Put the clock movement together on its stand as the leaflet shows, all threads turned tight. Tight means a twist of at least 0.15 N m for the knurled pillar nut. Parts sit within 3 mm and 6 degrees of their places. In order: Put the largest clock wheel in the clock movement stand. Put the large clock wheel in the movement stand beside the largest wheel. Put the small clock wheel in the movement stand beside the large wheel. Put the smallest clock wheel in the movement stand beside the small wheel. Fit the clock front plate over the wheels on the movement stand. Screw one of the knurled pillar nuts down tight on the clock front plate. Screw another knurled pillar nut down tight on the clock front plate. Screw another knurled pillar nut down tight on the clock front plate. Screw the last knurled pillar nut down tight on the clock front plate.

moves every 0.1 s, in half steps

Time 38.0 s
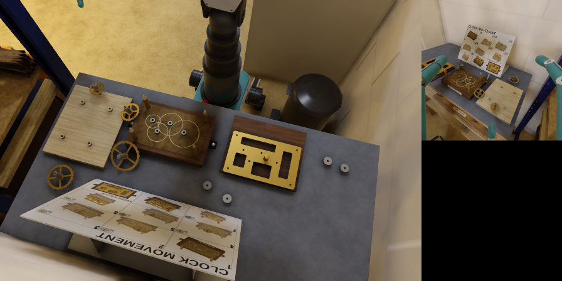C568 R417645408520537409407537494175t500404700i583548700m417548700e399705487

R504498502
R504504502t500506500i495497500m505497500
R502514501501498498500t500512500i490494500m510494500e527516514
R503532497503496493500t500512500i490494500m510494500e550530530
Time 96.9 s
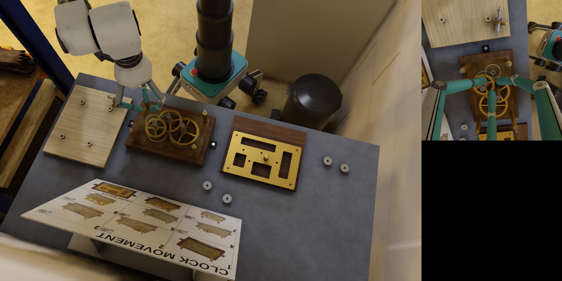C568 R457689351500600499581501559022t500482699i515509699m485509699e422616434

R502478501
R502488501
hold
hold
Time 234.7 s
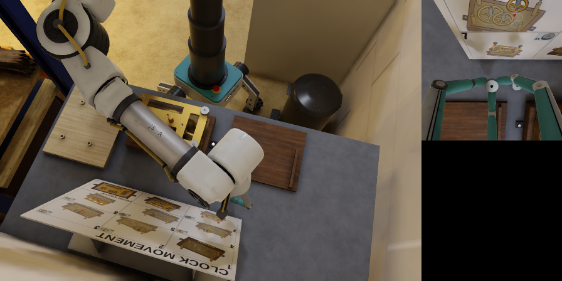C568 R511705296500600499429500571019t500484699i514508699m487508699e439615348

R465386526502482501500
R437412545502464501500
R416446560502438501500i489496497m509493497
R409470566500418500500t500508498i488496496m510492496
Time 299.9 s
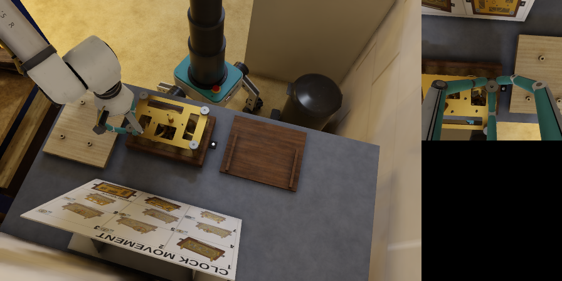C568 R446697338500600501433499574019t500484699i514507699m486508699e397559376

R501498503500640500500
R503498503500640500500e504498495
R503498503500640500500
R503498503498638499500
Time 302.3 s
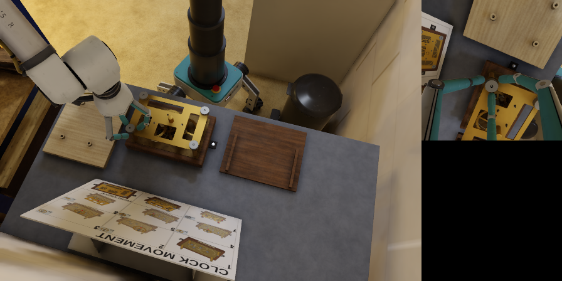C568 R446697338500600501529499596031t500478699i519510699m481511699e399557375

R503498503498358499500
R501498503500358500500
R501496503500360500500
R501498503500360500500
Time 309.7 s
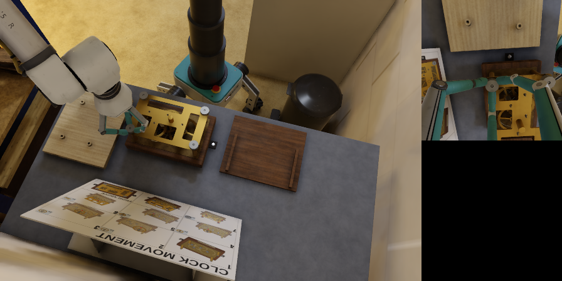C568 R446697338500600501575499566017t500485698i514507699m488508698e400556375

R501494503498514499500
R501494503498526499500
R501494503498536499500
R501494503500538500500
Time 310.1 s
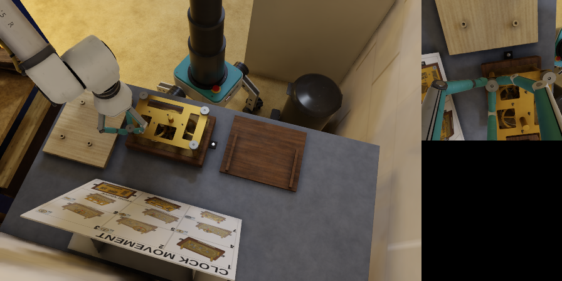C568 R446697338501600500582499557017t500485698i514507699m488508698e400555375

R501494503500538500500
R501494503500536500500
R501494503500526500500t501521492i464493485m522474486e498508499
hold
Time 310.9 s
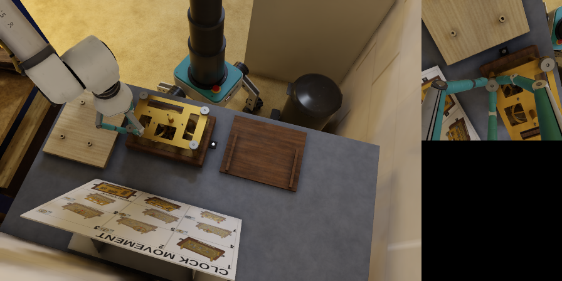C568 R446697338501600500592499538017t500485698i514506699m488509698e401555375

Rt501521493i463495485
Rt501521493m521472486
Rt501521492
Rt501521492
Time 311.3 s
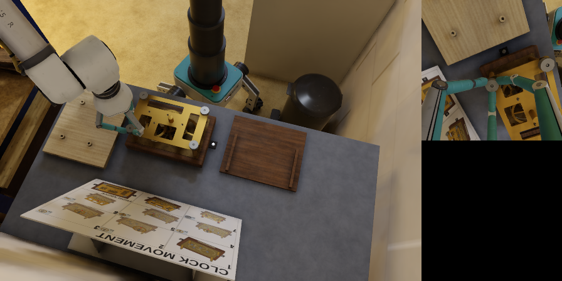C568 R446697338501600500592499538017t500485698i514507699m487508698e401555375

Rt501521493
Rt501521493
Rt501521493
R501494503499508502500t501521492
R501494503499518502500t501521492
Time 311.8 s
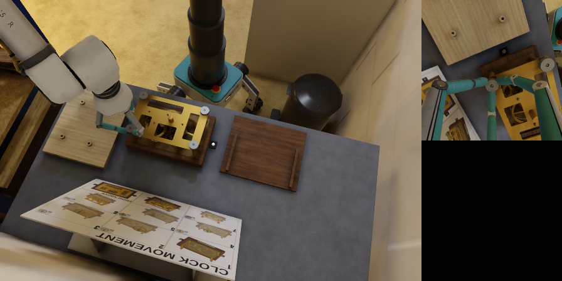C568 R446697338501600500593499538017t500485698i513508699m487507699e401555375

R501494503500526500500t501521492
R502494501500532500500t501521492
R501494503500532500500t501521492
R501494503500534500500t501521492m522472486
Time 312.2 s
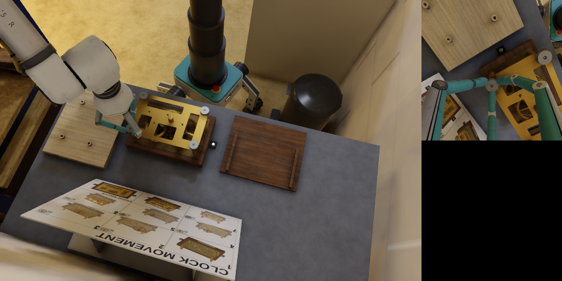C568 R446697338500600500597500523017t500486698i514508699m485501698e401555374

R503494503498528499500t501519492m525483487
Rt500515494i470488485m521505493
Rt500515494i472487486m520506494
hold
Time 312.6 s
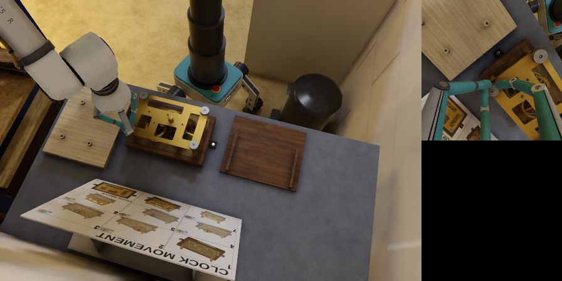C568 R444697340500600501599500511009t500493695i507509697m494488693e402554374

hold
R514494487t500506497i486494494m510500497
Rt500499500i500500501m500499500
Rt500499500i501501500m499500500
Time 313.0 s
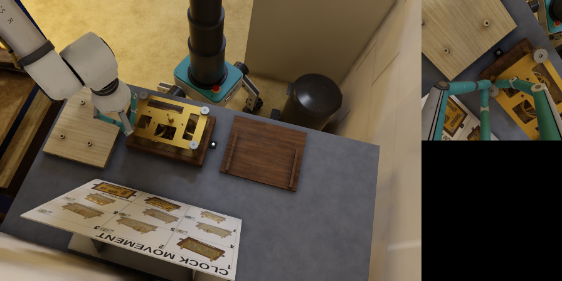C568 R444697340500600500599500511012t500491696i509509698m492487693e402554374

Rt500499500i500501499m500502500
Rt500500499i497502498m500503500
Rt500500499i497502498m500504500
Rt500490501i504505499m490511503
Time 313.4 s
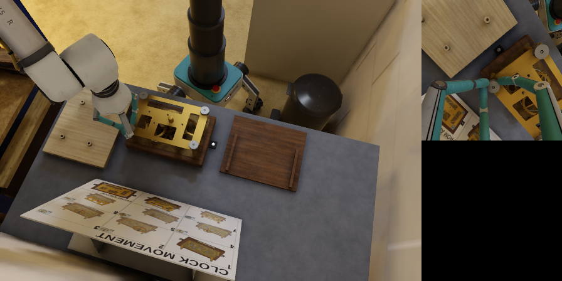C568 R445697338500600500599500510018t500487696i515511699m489488693e402554374

Rt500482503i510506500m484515505
Rt500480503i513505501m487520505
Rt500491502i508501501m494516503
Rt500500501m499511502
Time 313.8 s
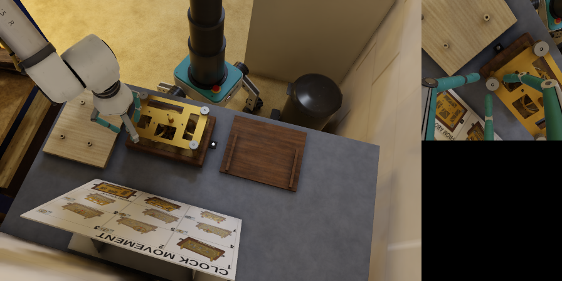C568 R446697338500600500599500511047t500467699i526516699m476509699e402554374

Rm499505501
Rt500502500
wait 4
R501500503
hold
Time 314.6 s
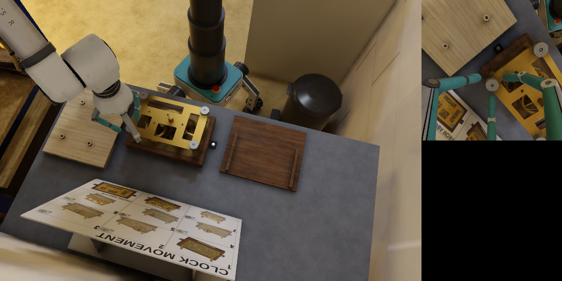C568 R446697338500600500599500511046t500471700i526515699m475514700e402554374

hold
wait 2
R502498505
R504498506502500501500
R504498506
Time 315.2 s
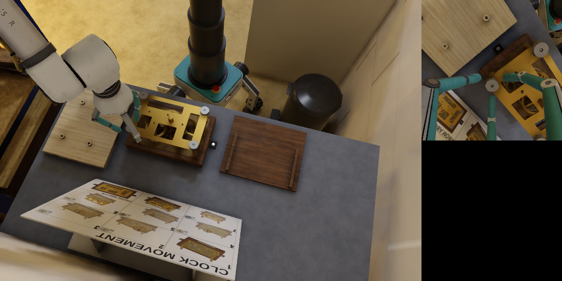C568 R446697338500600500599500511046t500471700i526515699m475514700e402554374

R504498506
hold
hold
hold
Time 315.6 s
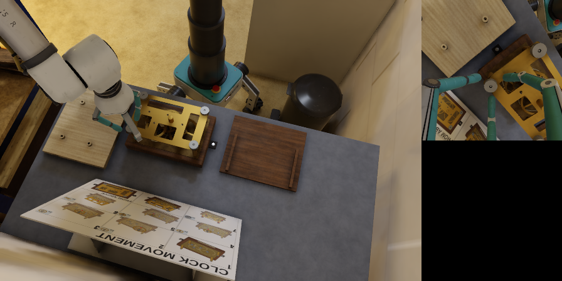C568 R446697339500600501599500511046t500471700i526515699m475514700e402554374

Rt500503500i498499500m503499500
Rt500505500i496498500m505498500
Rt500505500
Rt500505500i497498500m504498500
Rt500503500i497498500
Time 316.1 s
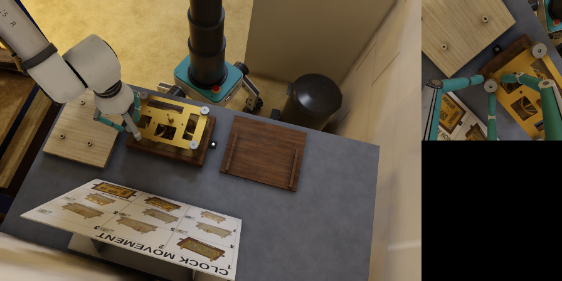C568 R446697339500600501599500511036t500476700i522513699m480512700e402554374

Rt500504499i496497499m505497499
R501498503500494500500t500511497i487492497m514492496
R501498503500460500500t500499500i499499500m499500500
R501498503500420500500m496502501
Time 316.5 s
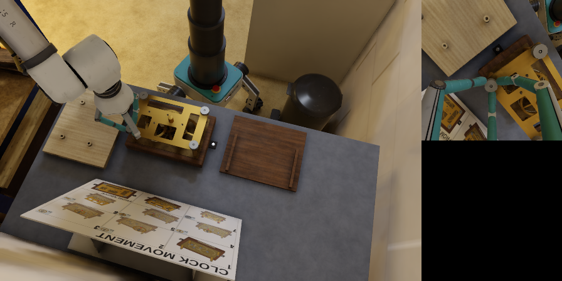C568 R446697339500600501599500517021t500482698i514508698m485509699e402554374

R503498503499392502500i506503502m495502501e487518505
R503498503499380502500
R503498503500378500500
R501498503500376500500i499500500
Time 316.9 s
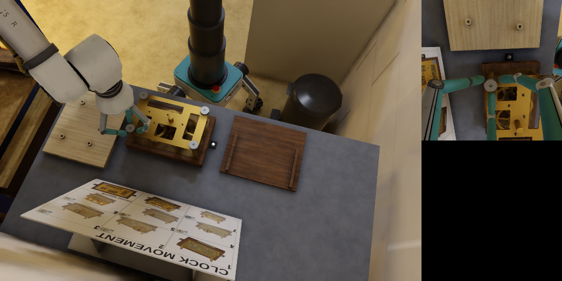C568 R446697339500600500574500568031t500478699i519511699m481511699e400556375

R501498503500376500500i499500500
R501498503500382500500
R501496503500418500500
R501496503500456500500
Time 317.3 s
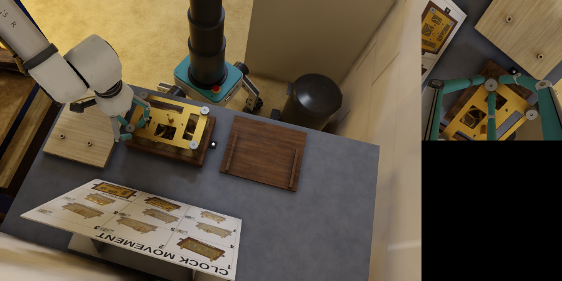C568 R446697339500600501507500600031t500478699i519511699m481511699e399557375

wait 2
R501498503
hold
R499498502
R500500500t500502500i498498500m502499500
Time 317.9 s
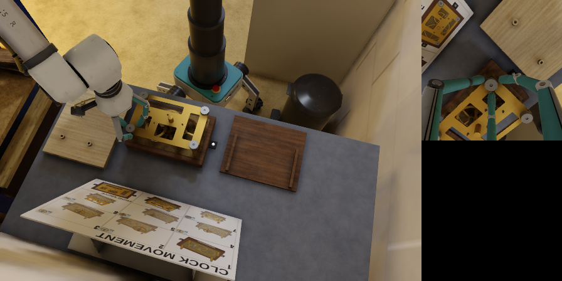C568 R446697339500600500500500600031t500478699i519511699m481511699e399557375

Rt500505500i496497500m504498500
Rm504498500
Rt500505500i496498500m504498500
Rt500505500i496498500m504498500
R501496503t500499500i499500500m504498500
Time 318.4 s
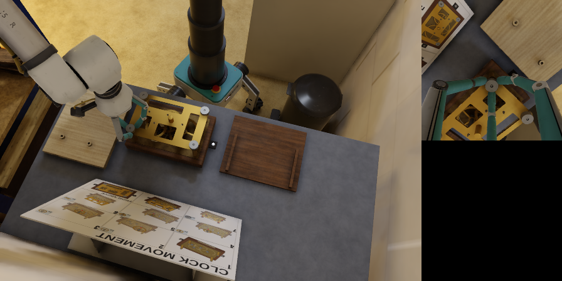C568 R446697338500600500500500600021t500483700i515509700m485508700e399557375

Rt500501499i498499499m501499499
Rt500506498i492495497m507496497
R501498503t500511497i487493495m511493495
Ri488493496
R501498503498502499500m511494496
R501496503498516499500e495508502
R501496503500528500500
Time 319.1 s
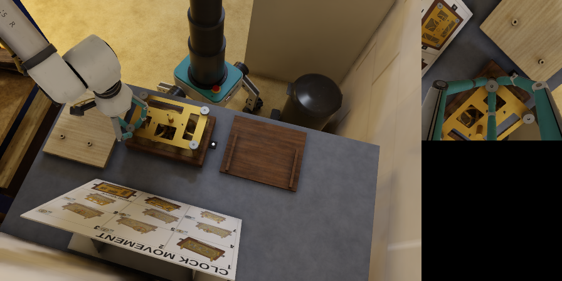C568 R446697338500600500503500600018t500484699i514508699m486508699e399557375

R501498503500526500500
hold
Ri487495495m510492496
R500496504
Rt500510497i484494495m512490496
Rt500514495i480492492m516487493
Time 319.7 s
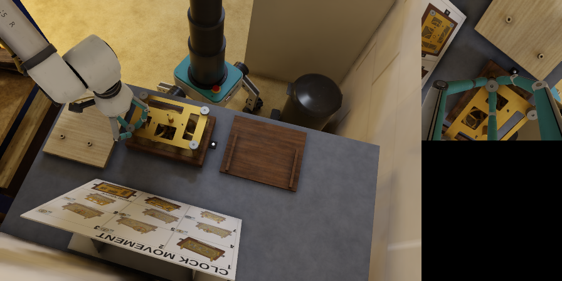C568 R446697338500600500514500599018t500485699i514507699m487509699e399557376

Rt500522492i470486487m526482488
R503498503500502500500t500524490i467485485m528480485
R503498503500510500500
R503496503500518500500
R503496503500524500500t500523491
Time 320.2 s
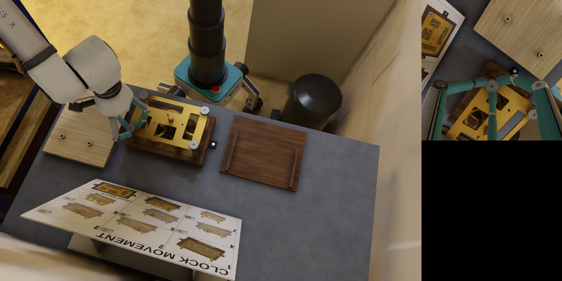C568 R446697338500600500516500599017t500486698i514507699m488509699e399557375

R502496505500526500500
R500496504500528500500i466488485m526478486
R500496504500526500500
R500496504500518500500i464490485m524477486
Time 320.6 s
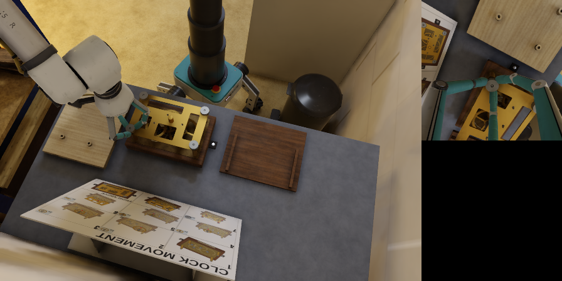C568 R446697338500600500533500594017t500485698i515505699m490510699e399557375

hold
Ri463492485m523475487
hold
R502496505500502500500
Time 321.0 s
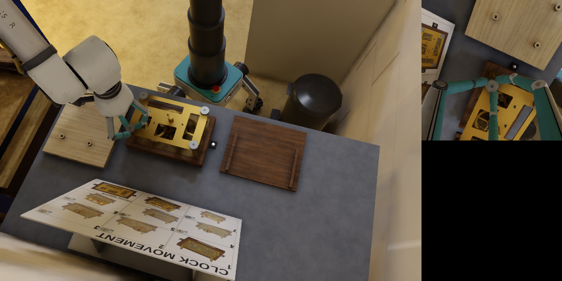C568 R446697338500600500536500593017t500485698i515505699m489510699e399557375

Ri463493485m523473486
hold
R506496502500504500500
R506496502500514500500i465494485m524472485
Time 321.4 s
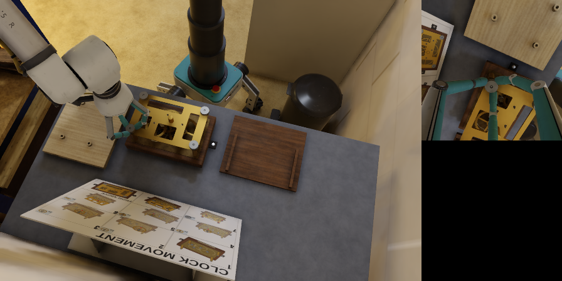C568 R446697339500600501537500593017t500485698i513505699m488510699e399557375

R506496502500524500500
R506496502498532499500i464496485m523471485
R506496502498536499500
R506496502498538499500i463497485m522469485
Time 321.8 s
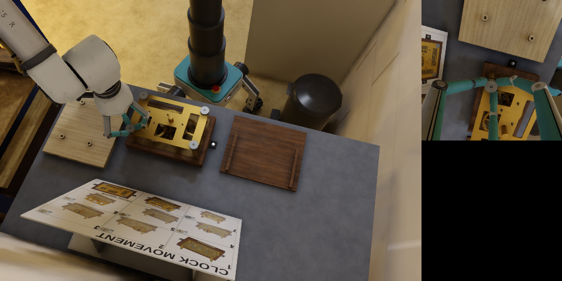C568 R446697339500600500553500585017t500484699i507512698m489510699e400556375

R504496500500538500500i466493486
R499498502500528500500i489477491m521473486
Rt500523491i502485499m525501491
R503496512500504500500t500523492i502486499
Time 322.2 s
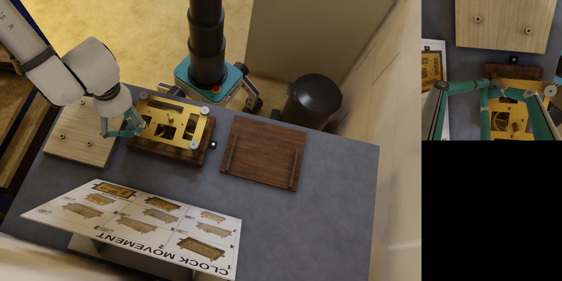C568 R446697337500600500565500576013t500490697i485503689m493488694e400556375

Rt500494503i520500511m499517506
Ri517498510m501514506
R505498513m502514505
Ri515499507m505512504
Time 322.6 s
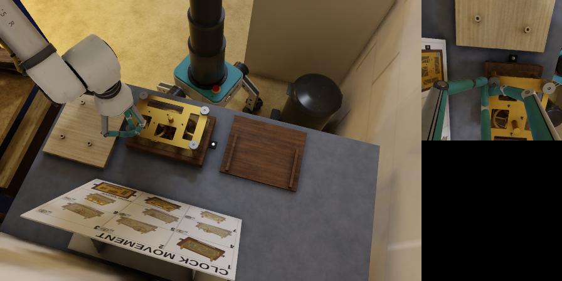C568 R446696337500600499565500576015t500484700i488502694m492489697e400555375

Rt500506498i509496504m507511501
R499498502500500500500t500516495i498490498m519505495
Rt500525490i488485491m529499487
Rt500526490i484482489m532497486
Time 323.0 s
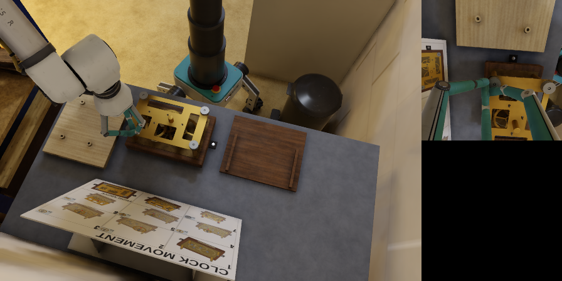C568 R446696337500600499566501575012t500489698i487502694m493489696e400555375

Rt500524490i484481488
hold
Ri485485488m528491486
Rt500514493i493490492m521495490
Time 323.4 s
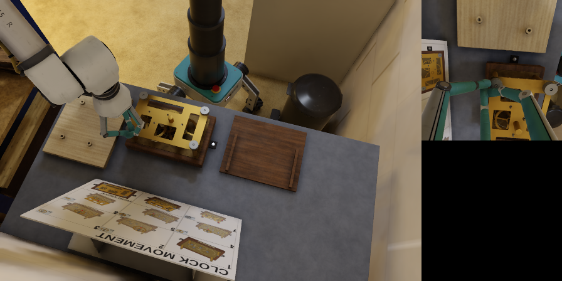C568 R446696336500600499566501575013t500492697i484500694m493487696e400555375

Rt500497499i515503502m501507499
Rt500480502i537516506m483520503
Rt500477503i540518507m477524504
R503498508i537515507
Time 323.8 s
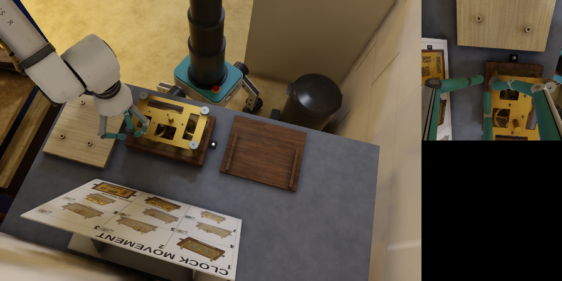C568 R446695337500600499566501575029t500473699i506508694m475505699e400555375

Ri533513507m494514502
Ri530511506
Ri528511505
Rt500501501i506503501m501501500
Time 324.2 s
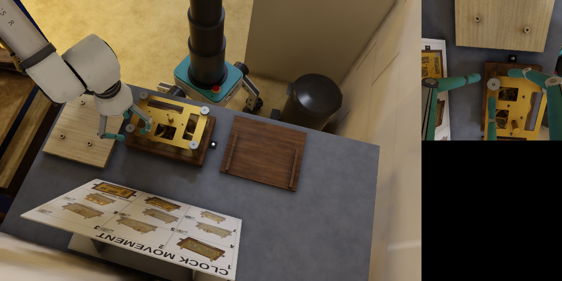C568 R446696337500600499566500576057t500469699i539520700m473516700e400555375

Ri491497499
Rt500501500i487495499m501499499
Rm501499500
Ri496498500m501499500
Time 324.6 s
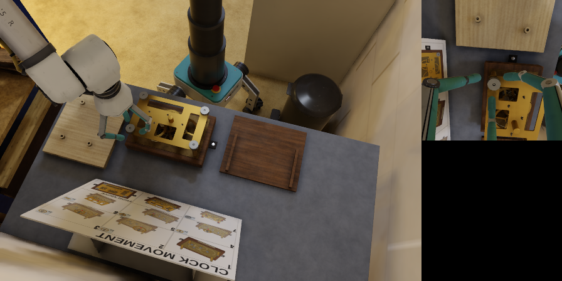C568 R446696337500600499565500576047t500471699i527515700m474515700e400555375

Ri498499500
R502498505
R501498507
R501500509
R501500509
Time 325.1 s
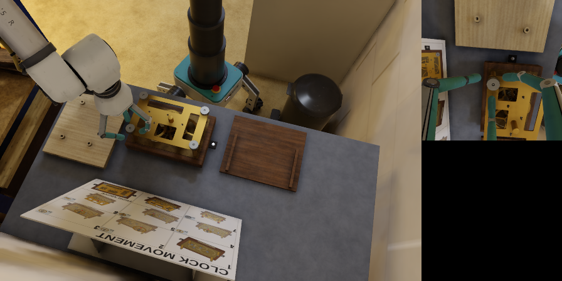C568 R446696338500600499565500576046t500471699i526515700m475515700e400555375

R501500509502500501500
R501500507
R502500505
hold
